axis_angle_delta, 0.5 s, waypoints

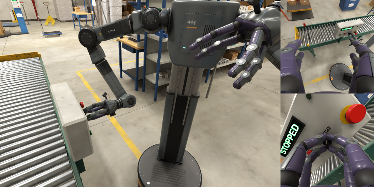R 342 -529 1061, 70 -71 0, -46 -45 -77, 0, tips 23 -7 173, 22 7 173, -22 11 174, -22 -11 174. L 489 0 1466, 31 -70 -65, -90 -44 5, 151, tips 22 88 176, 22 -88 176, -22 -88 176, -22 88 176. Camera 933 -115 1611, -84 -16 -52, -21 98 3

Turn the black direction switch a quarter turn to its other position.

right position: -0.4 1.1 0.1; rotation: 0.34 -0.88 0.33 0.4; gripper: 2.8; thumb: -0.1 -1.8 0.4; index: 0.0 1.5 0.3; middle: 0.0 1.3 0.2; ring: 0.0 -1.3 0.2
left position: 0.1 0.1 -0.1; rotation: -0.95 0.31 0.00 0.1
